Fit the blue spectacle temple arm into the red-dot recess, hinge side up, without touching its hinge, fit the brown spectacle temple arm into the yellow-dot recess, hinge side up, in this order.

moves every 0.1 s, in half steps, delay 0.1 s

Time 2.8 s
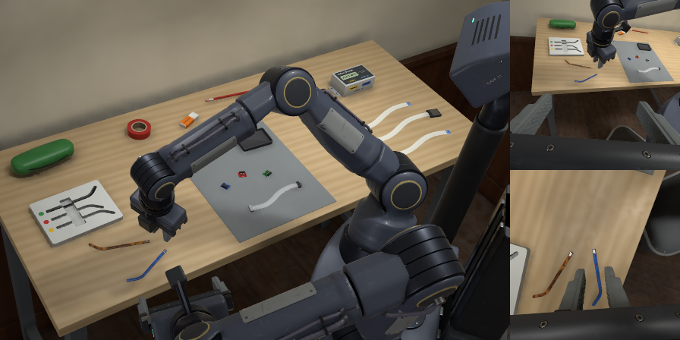C544 R485798491511596527585505447024e540718518 L500740417483556581594485530110e581683394

R485568486511492482500
R493546494506496491500e473554475
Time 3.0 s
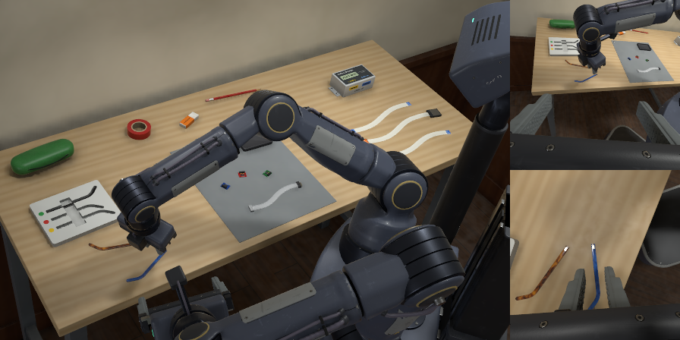C544 R483806489518593531587500450024e536727512 L500740417483556581594485530110e581683394

R500520500
hold
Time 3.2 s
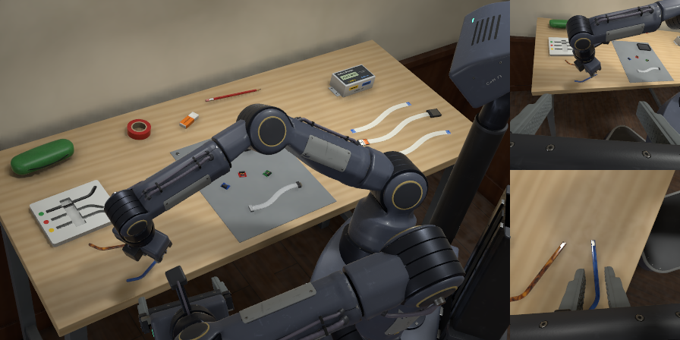C544 R483808489519593533587500451024e534730511 L500740417483556581594485530110e581683394

hold
hold
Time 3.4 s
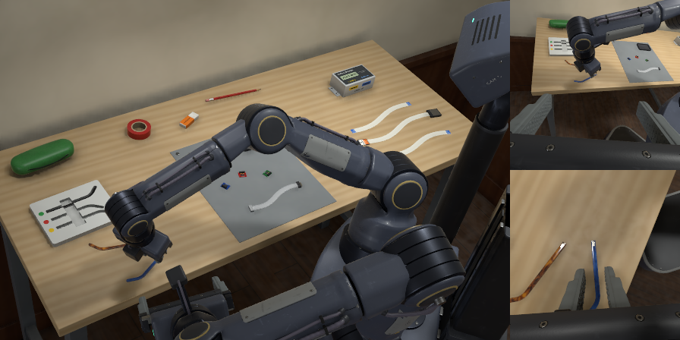C544 R483808489518593533587500451024e534729511 L500740417483556581594485530110e581683394

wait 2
R503496503
hold
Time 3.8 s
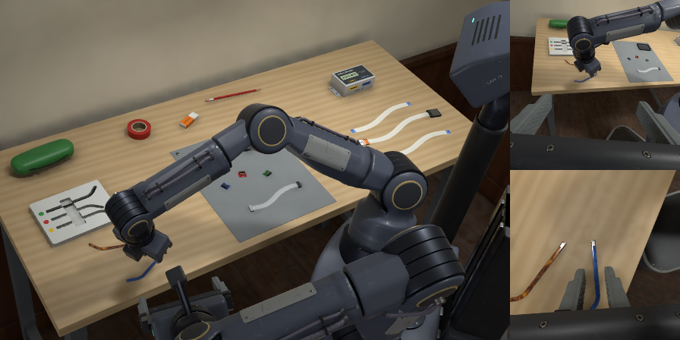C544 R483808489518593533587500451024e534729512 L500740417483556581594485530110e581683394

hold
R502502500
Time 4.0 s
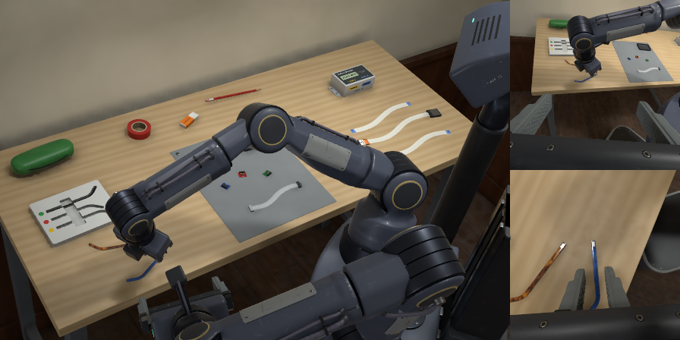C544 R483808489518593533587500451024e534729512 L500740417483556581594485530110e581683394

R502518500500498498500
R504536501
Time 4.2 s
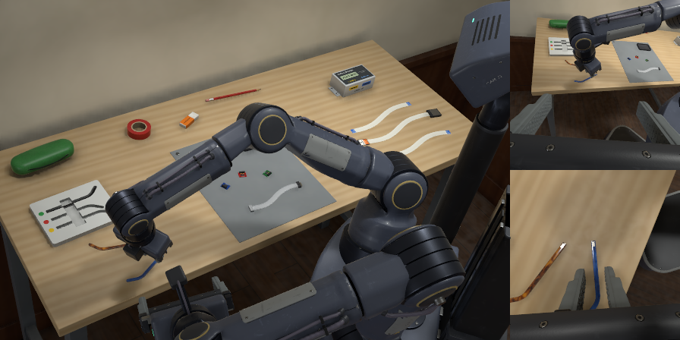C544 R483809489518593533587500451024e534730511 L500740417483556581594485530110e581683394

R504536501
R502526500
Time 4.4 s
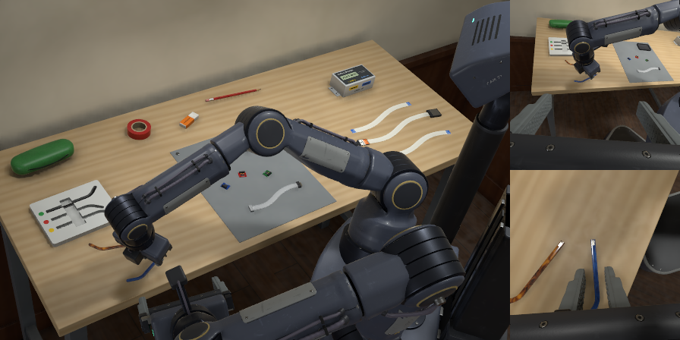C544 R483813489519592533587499451024e533732511 L500740417483556581594485530110e581683394

R501512502
hold
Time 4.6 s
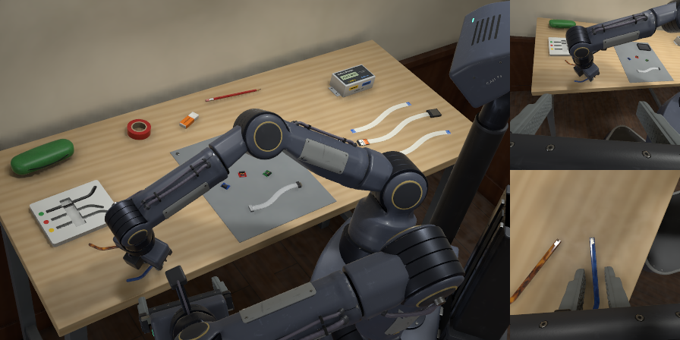C544 R483816489519592533587500451024e533733511 L500740417483556581594485530110e581683394

hold
R503500503500500500476
hold
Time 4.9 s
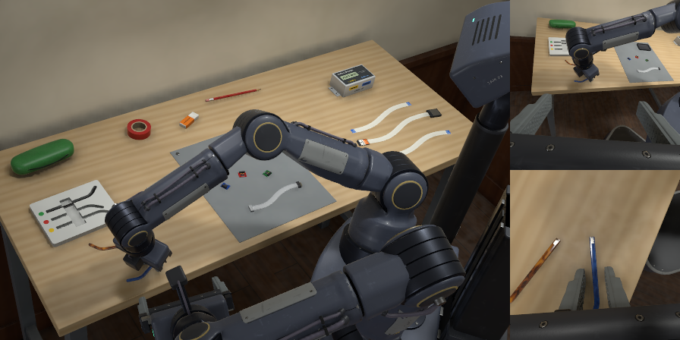C544 R483816489519593533587500452024e533733511 L500740417483556581594485530110e581683394

hold
hold
hold
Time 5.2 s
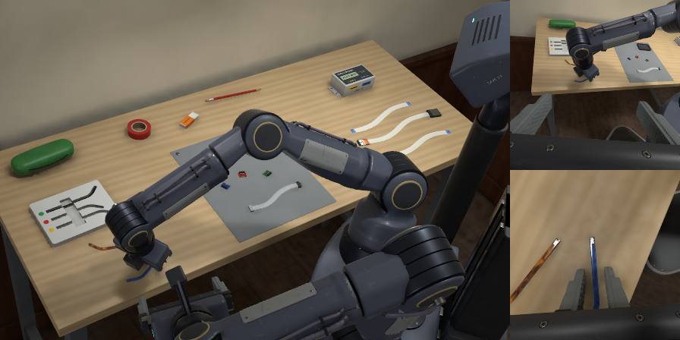C544 R483816489519593533587500451009e533733511 L500740417483556581594485530110e581683394

R504500499
hold
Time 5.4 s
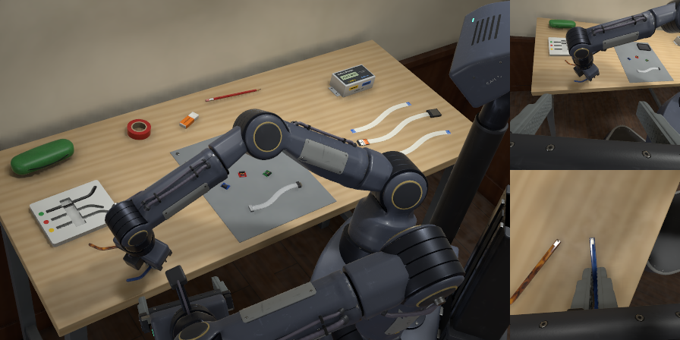C544 R483816489519592533587500451006e533733511 L500740417483556581594485530110e581683394

hold
R500482502500494500500
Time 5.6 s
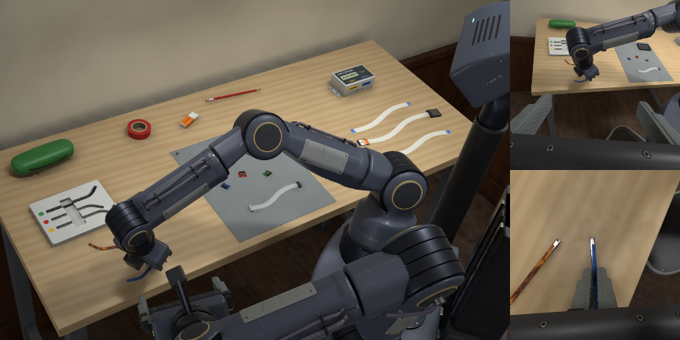C544 R483816489519592533587500451006e533733511 L500740417483556581594485530110e581683394

R497464503500486500500
R487460509500476500500
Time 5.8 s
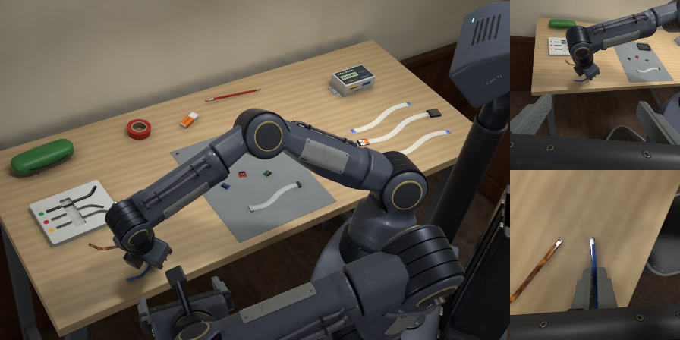C544 R483812489517592534590500456006e534731511 L500740417483556581594485530110e581683394

R480466516500468500500
R475476518500464500500
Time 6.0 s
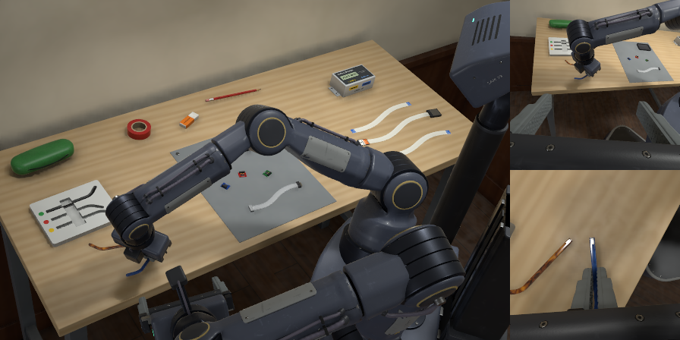C544 R480809491513592536594499467006e534729511 L500740417483556581594485530110e581683394

R475482518500462500500
R474486520500462500500
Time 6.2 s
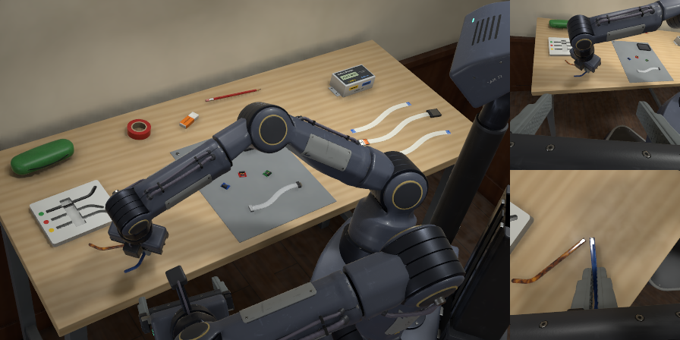C544 R477807493508592537598499481006e535728512 L500740417483556581594485530110e581683394

R475488518500464502500
R477490517500462500500e501496519
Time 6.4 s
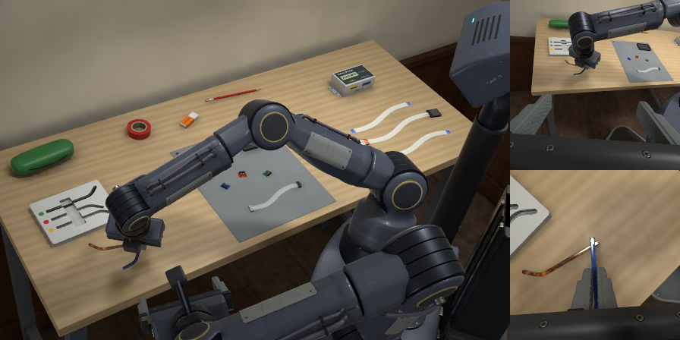C544 R474806495503592538600499495006e535727513 L500740417483556581594485530110e581683394

R478492515500462500500
R479494518500464500500
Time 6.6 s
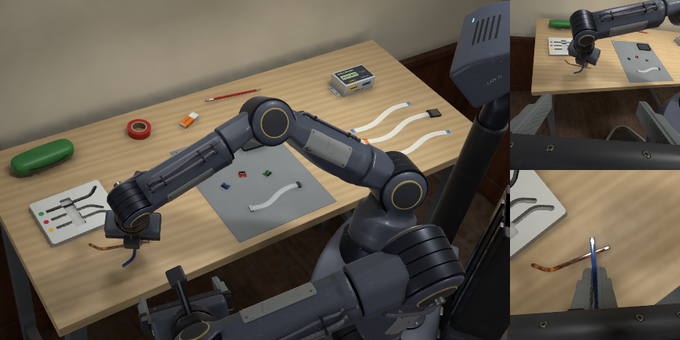C544 R472805496498592538600499509006e535727515 L500740417483556581594485530110e581683394

R480494516500462500500
R480494514500462500500
